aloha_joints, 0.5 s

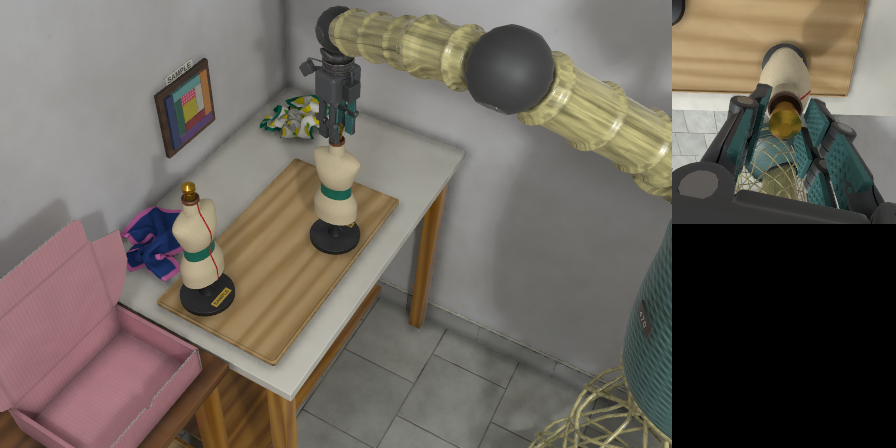R joints 127 -17 -54 99 55 -67 161, 720 -478 344, 0 0 -100, -69 -73 0, 34. Torso joints 714. Base. Camera 695 712 1276, 1 -70 -72, -100 -3 1
[2.220, -0.302, -0.949, 1.722, 0.963, -1.161, 2.811, 0.31, 0.714, 0.000, 0.000, 0.000]

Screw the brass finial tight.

[2.335, -0.205, -0.781, 1.721, 0.781, -1.037, 1.927, 0.31, 0.715, 0.000, 0.000, 0.000]
